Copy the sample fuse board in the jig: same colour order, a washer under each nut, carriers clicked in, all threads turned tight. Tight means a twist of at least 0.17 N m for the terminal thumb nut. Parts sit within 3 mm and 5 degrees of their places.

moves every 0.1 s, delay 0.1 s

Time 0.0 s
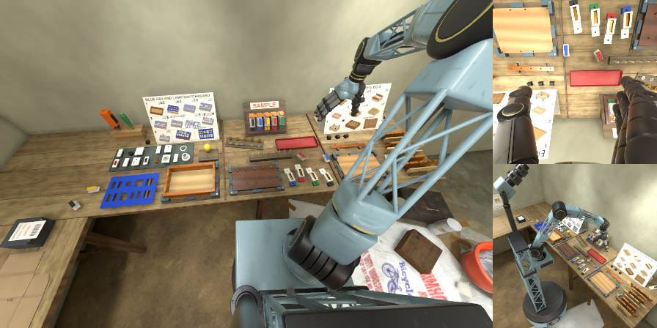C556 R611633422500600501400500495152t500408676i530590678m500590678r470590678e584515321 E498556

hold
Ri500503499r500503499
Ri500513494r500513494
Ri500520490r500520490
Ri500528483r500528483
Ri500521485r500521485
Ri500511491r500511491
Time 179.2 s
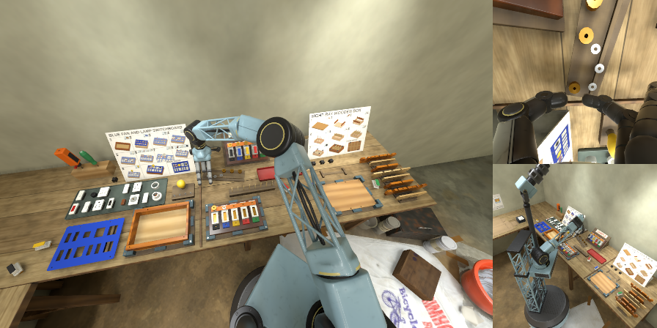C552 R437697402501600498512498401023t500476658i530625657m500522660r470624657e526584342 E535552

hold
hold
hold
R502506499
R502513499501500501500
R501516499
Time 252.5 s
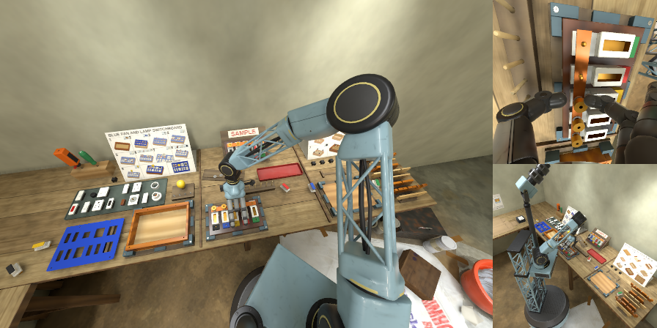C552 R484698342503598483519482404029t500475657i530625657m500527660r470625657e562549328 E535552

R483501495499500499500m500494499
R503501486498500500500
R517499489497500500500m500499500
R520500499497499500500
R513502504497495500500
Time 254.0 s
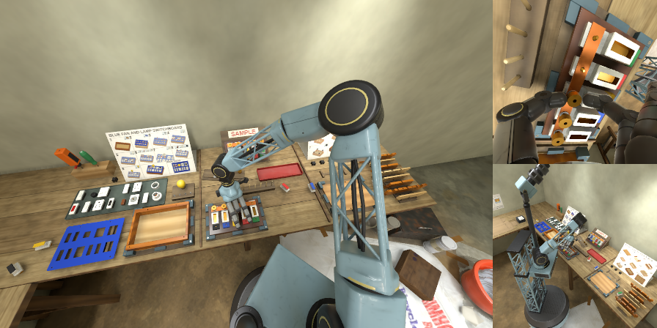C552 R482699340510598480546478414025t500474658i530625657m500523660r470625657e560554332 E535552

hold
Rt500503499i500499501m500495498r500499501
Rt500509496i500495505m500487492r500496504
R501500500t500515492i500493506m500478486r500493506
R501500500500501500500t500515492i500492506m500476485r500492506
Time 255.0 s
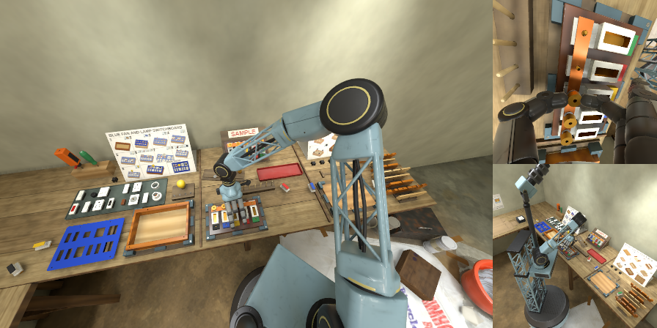C552 R482699340505598479524478405018t500478657i530606672m500519659r470608669e561552331 E535552

R502499500499518500500r500492505
R503499499500519500500r500492505
R503499499500519500500r500492504
R502499499499518500500
R501499500499517500500
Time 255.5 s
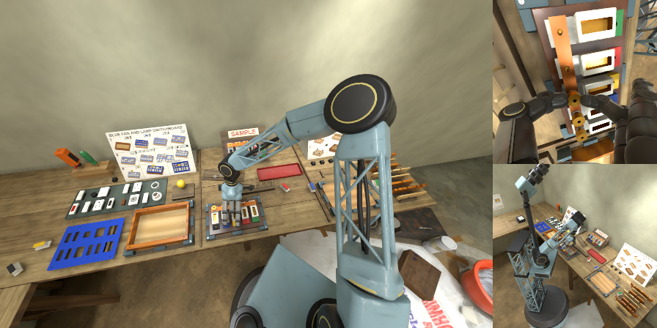C552 R482699340498598478492478403017t500478657i530608670m500518659r470597675e561549329 E535552

R501499499500512500500r500497501
R501499499500507500500
hold
hold
R501499499500506501500
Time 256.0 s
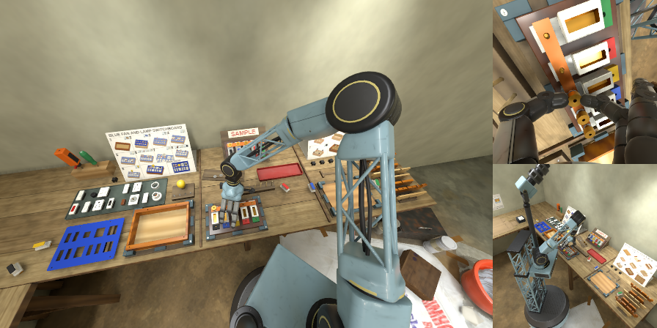C552 R482699340495598479480478404017t500478657i530608670m500518660r470594676e561548328 E535552

R501499499500512500500
R501499499499515500500
R501500499499516500500
R501499499500516500500
R501499499500514500500
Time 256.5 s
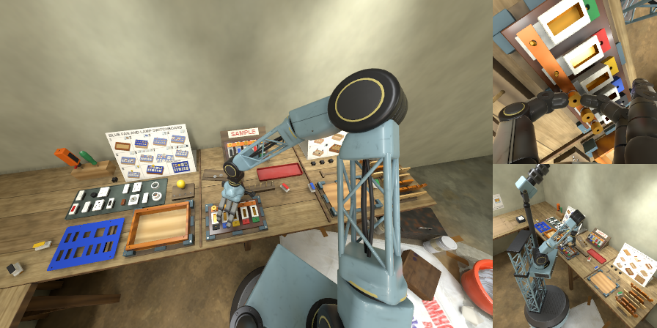C552 R481699340490597480460478411017t500478656i530608670m500519660r470594676e561545326 E535552

R501500499500510500500
R501500499500506500500
hold
hold
Rt500511495m500481490
Rt500504498m500493497
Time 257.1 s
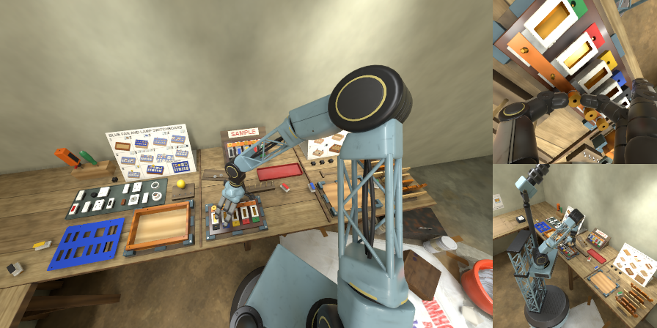C552 R482699340488598482450478416017t500478657i530608670m500519660r470594676e560543324 E535552

Rt500499500m500499500
Rm500500499
Rt500499500m500500499
Rm500500499
Rt500498500m500502500
Rt500498500
Rt500498500m500502500
Rt500498500m500501500
R501498500t500499500
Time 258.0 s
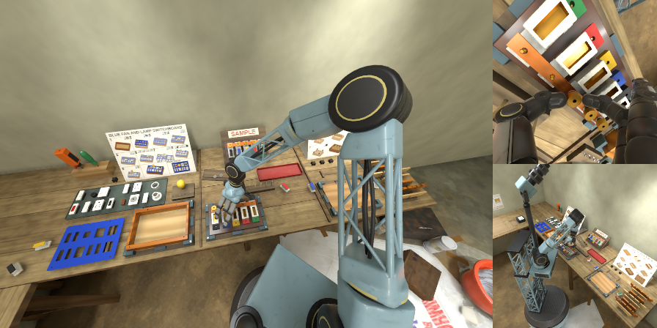C552 R481699340488598481449478417025t500474657i530608670m500523660r470594676e560543324 E535552

R501494500i500504497m500501500r500507497
R501489499501500500500t500501501i500508494r500516491
R501487499503500498500i500512490r500517491
R500487499505500497500i500510492r500516490
R500489499506500497500t500500501i500509493r500513491
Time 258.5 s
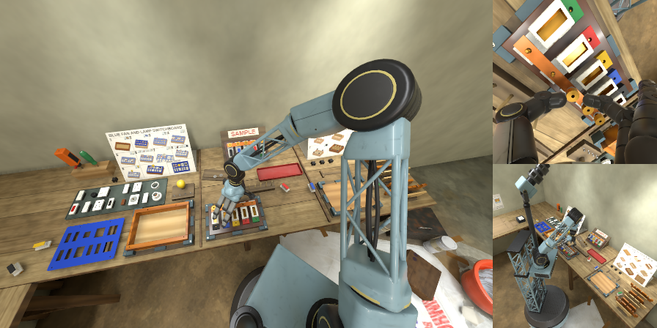C552 R481693340490598485448482416026t500474657i530619662m500523660r470612667e559538320 E535552

R500492499505500497500r500512491
R501494499503500498500i500503497
Rr500505496
R501499500501500499500i500501499
hold
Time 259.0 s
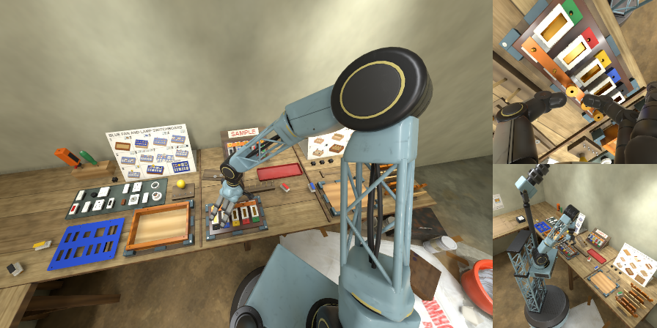C552 R481691340493599491448488415026t500474658i530624657m500523660r470624657e554533315 E535552

hold
hold
hold
hold
R500494501500501500500t500502500m500498500
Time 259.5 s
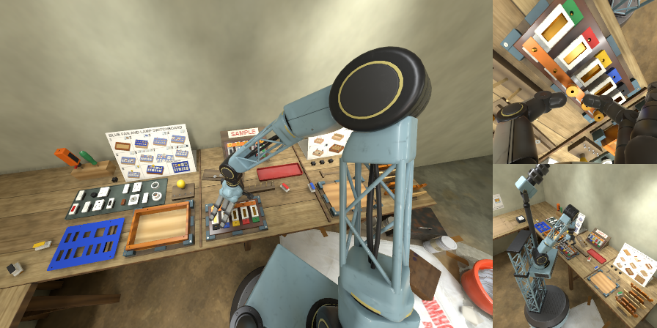C552 R481691340494599491448489415026t500474658i530625657m500523660r470624657e554533315 E535552

R498489504500503500500t500501500m500499500
R492489514500508499500t500504498i500497502m500494497r500499501
R485492526500515498500t500501500i500501500m500499500r500500499
R477496539500523497500i500501499m500499500
R472499548501528497500t500504498i500497503m500493497r500498501
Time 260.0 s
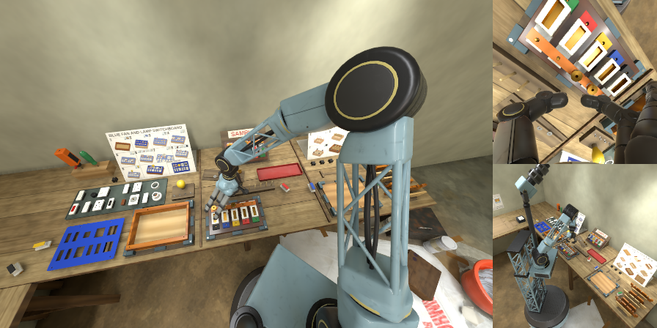C552 R476686348494599492434490425020t500476657i530623658m500520659r470623659e552533314 E535552

R468501552502530497500t500501500i500501500m500499500r500503497
R468501553502531498500t500501500m500499500
R468500552503531498500t500500501m500503502
R470501551503530498500r500503497
R473503544503526498500r500503497
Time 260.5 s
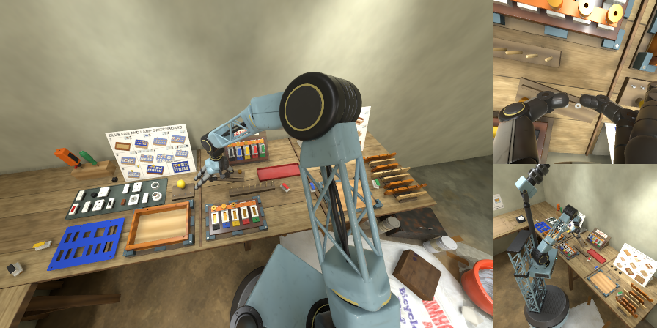C552 R459686376496600496404495473017t500478658i530624657m500518659r470620661e535543321 E535552

R479508536502521499500r500503497
R486516525502515500500r500506494
R492524516502509500500
R496525507502504500500
R500521502
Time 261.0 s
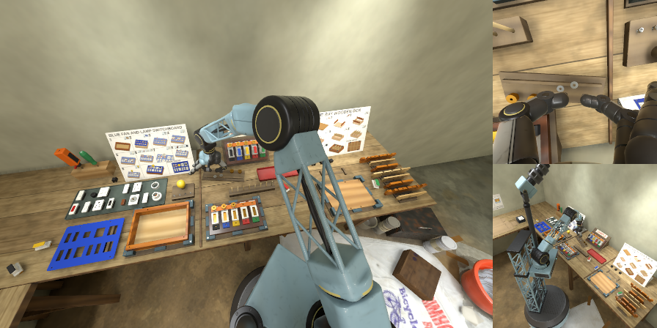C552 R450694391497600499400497502018t500478658i530624657m500519660r470619662e522556326 E535552

R501513499
R501507499
R501503499
hold
R501500499
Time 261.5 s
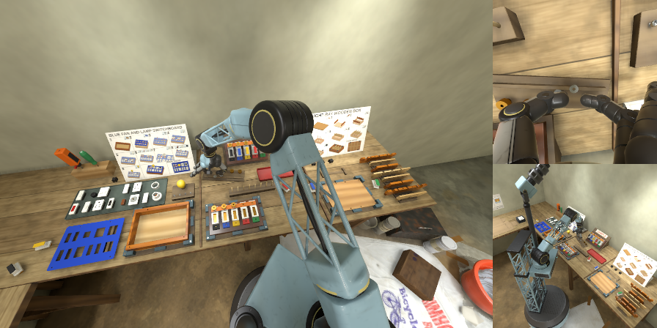C552 R449699391497600500400497503018t500478658i530624657m500519660r470619662e520560328 E535552

hold
hold
R501506500
R501511500
R501514499
R501511499
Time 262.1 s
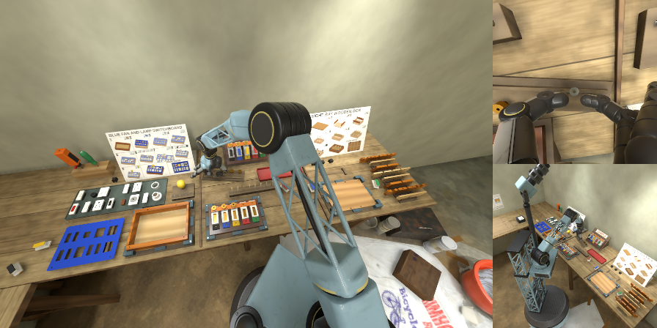C552 R449703391497600500400497503018t500478658i530624657m500519660r470619662e519562329 E535552

R501509499
R501506500
R501503500
hold
hold
hold
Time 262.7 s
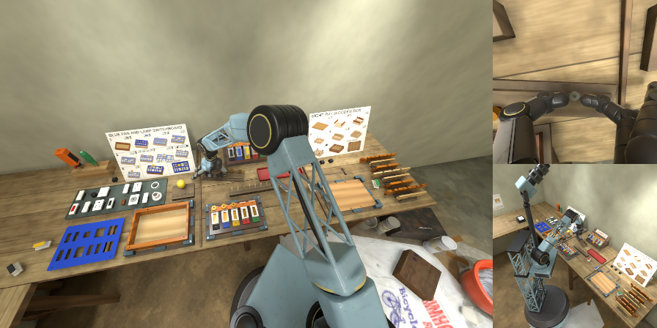C552 R450706391497600500400497503018t500478658i530624657m500519660r470619662e518564330 E535552

R500501499
hold
R501501499
Rt500503500m500497500
R501501500t500505500m500496500
Rm500496501
Rt500504501m500496501
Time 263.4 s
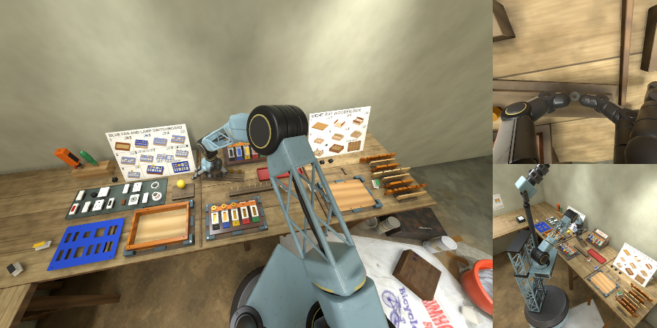C552 R450707391497600500400497503012t500481657i530624657m500517660r470619662e518564330 E535552

Rt500499500m500499499
Rt500500499i500497503m500496497r500504497
Rt500501498i500493506m500494496r500499501
Ri500493506r500494504
Rt500503499i500492506r500491507
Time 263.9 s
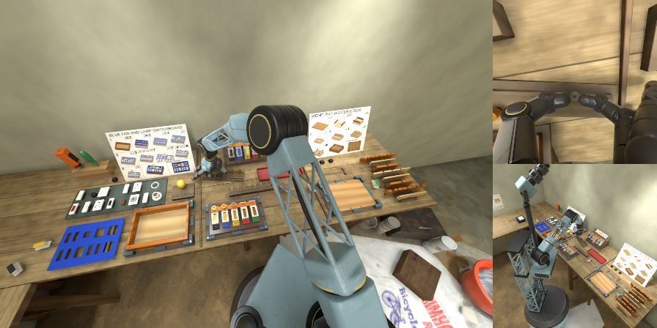C552 R449707391497600500400497503012t500481657i530620661m500516660r470620662e518564330 E535552

Ri500492506r500492506
Ri500492506r500492505
Ri500492505
Ri500492505r500495503
R501495499i500494504r500492504
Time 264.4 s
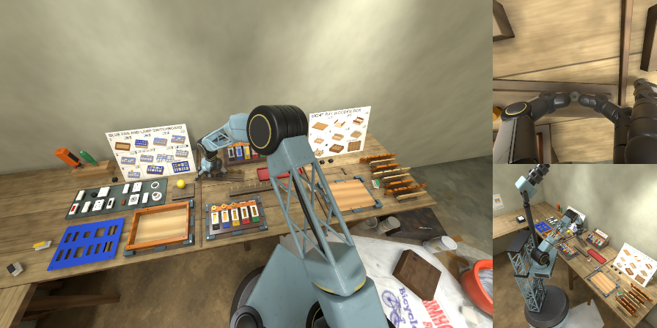C552 R449707391497600500400497502011t500481657i530607670m500516660r470609669e518564330 E535552

R501486499500501501500i500493504r500492505
R503473497500499501500i500496502r500493504
R507461493500494500500i500498501r500494503
R512459487499487499500i500498501r500497501
R518468480498479499500i500497501r500497501
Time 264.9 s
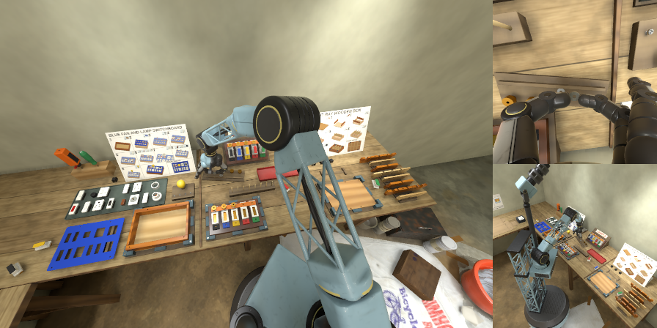C552 R452692388496600500400496493011t500481657i530601674m500516660r470598675e524553326 E535552

R525481474497472499500i500498501r500497501
R530490468497466500500i500498501r500497501
R532496464496463501500i500497501
R534499463496462501500
R534500464496461501500
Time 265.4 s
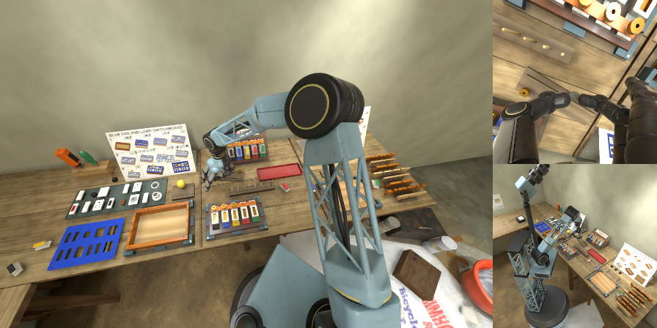C552 R467686371498600494423495437011t500481657i530596676m500516660r470595676e542544323 E535552

R533500464496461501500
R534500463495462502500
R534500463495462503500
R533500465495463503500
R530500467495465503500
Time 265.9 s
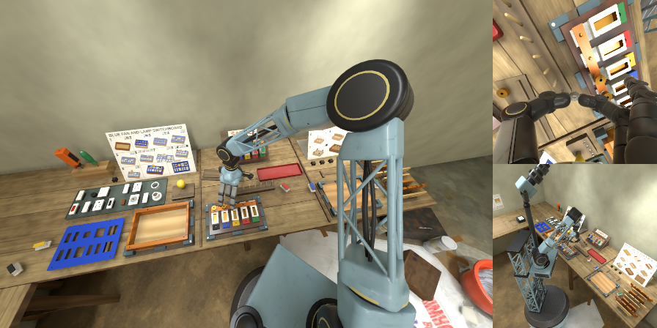C552 R485686353501599488483488402011t500481657i530595676m500516660r470595676e561539321 E535552

R525504472495471503500
R519510479496479503500
R512516486497487502500
R506520493499493501500
R503518497
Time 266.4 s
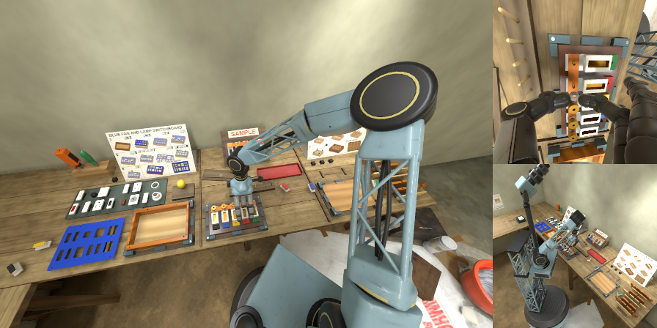C552 R494692343503599483519483403011t500481657i530596676m500516660r470595676e569543324 E535552

R502511499
R501505499
hold
R500501500
hold
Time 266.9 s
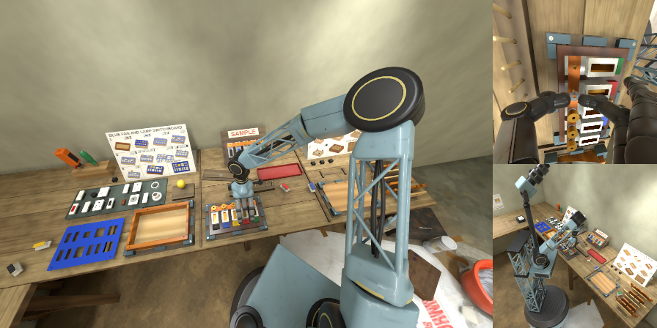C552 R494696343503599483519483403011t500481657i530596676m500516660r470595676e569545325 E535552

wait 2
R501501499
R500503498500500499500
R500505498
R500505499
R501505500
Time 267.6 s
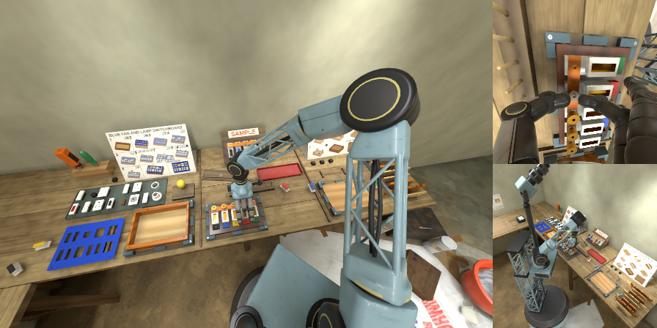C552 R494698342504598483519483403011t500481657i530596676m500516660r470595676e567546326 E535552

R501504500
R501504500
R502505499
R501504499
R501500500
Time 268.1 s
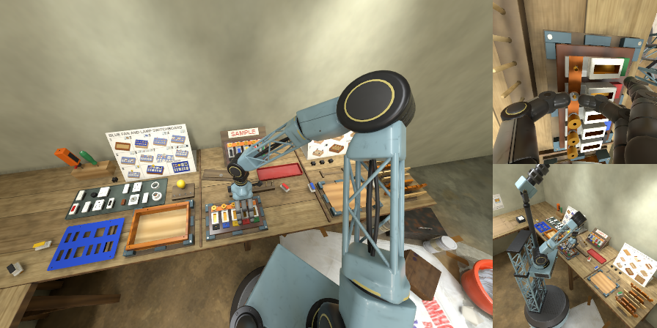C552 R494699343504598483519483403011t500481658i530596676m500515659r470595676e567547327 E535552

Rt500504498i500499500m500495499
hold
R501500499
hold
hold
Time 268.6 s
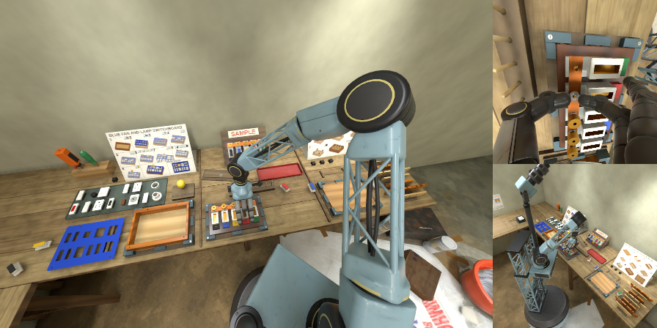C552 R494699343504598483519483403011t500481658i530594676m500516660r470595676e567547327 E535552

Rt500503498m500496498
Rt500501499m500498499
Rt500499500m500501500
hold
Rt500499500m500502500
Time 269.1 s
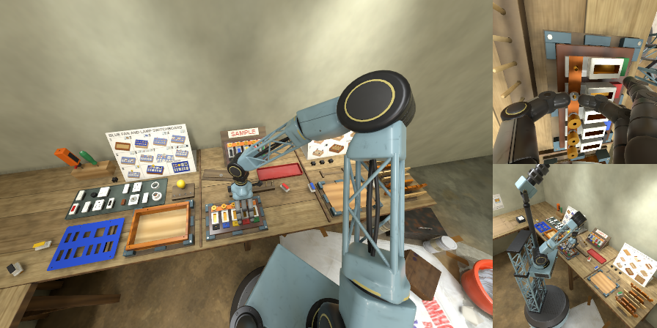C552 R494699343504598483519483403012t500480658i530594676m500516659r470595676e567547327 E535552

Rt500498500
Rt500498500m500503501
Rm500504501
R501499499
R501493499m500504501
R501486499502500501500
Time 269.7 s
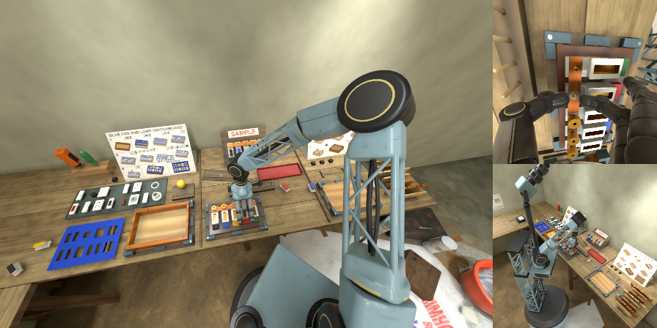C552 R494699342504598483519483403017t500478658i530594676m500519660r470595676e567546326 E535552

R501482499505500501500i500511494m500501500r500511494
R500483499506500501500i500517491r500517491
R500488499505500501500i500522487m500499500r500517490
R501493500503500501500i500517489r500515490
Ri500512491r500513491
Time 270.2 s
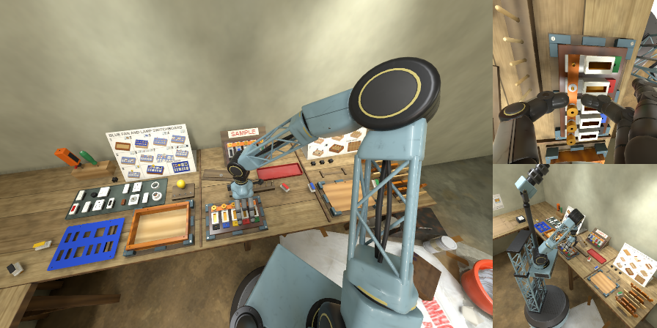C552 R494692342502600490519490402019t500478657i530610668m500520660r470609668e567538320 E535552

Ri500508494r500510493
Ri500505496r500506495
hold
Rr500502498
Rr500504496
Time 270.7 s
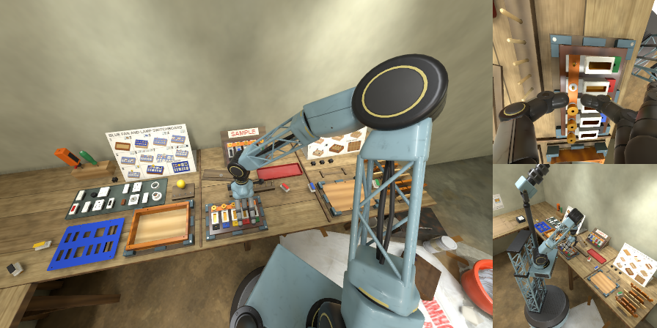C552 R494691342502600491519491402018t500478658i530624657m500520660r470621660e567537319 E535552

Rt500498500m500502500
R500495501
R500489504501502500500m500502500r500503497
R500488514501510499500
R499491526501518499500t500499500
R496496541502526499500
